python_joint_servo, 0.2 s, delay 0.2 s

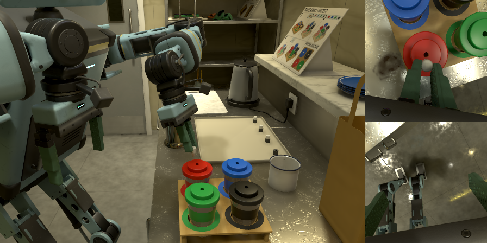R joints 138 61 -92 135 -69 95 -105, 339 -242 255, 0 0 -100, 0 -100 0, 110. L joints 127 18 -99 110 78 -78 85, 476 8 176, 34 -6 -94, -17 -99 0, 14. Torso joints 421. Base. Camera 662 -598 517, -30 87 -40, 95 32 -1
right.servo_j([2.412, 1.068, -1.609, 2.360, -1.209, 1.654, -1.838])
right.gripper.move(0.110)
left.servo_j([2.214, 0.312, -1.736, 1.926, 1.362, -1.361, 1.482])
left.gripper.move(0.014)
torso.move(0.421)
base.move(0.000, 0.000, 0.000)

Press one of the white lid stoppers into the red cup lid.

left.servo_j([2.186, 0.301, -1.752, 1.890, 1.335, -1.342, 1.465])
left.gripper.move(0.008)
